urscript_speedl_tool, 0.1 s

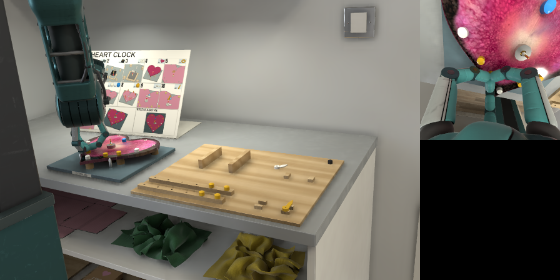R -369 408 1189, 0 100 0, 74 0 -68, 0, tips 0 -9 135, 8 5 135, -6 3 134. Base. Camera 1314, -2 32 95, 100 7 0

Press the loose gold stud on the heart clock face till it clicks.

speedl(in_tool([0.000, 0.000, 0.000, 0.00, 0.00, 0.00]), a=5)
rq_move(254)
set_thumb([0.000, 0.000, 0.000])
set_index([0.000, 0.000, 0.000])
set_middle([0.000, 0.000, 0.000])
set_base([0.000, 0.000, 0.00])
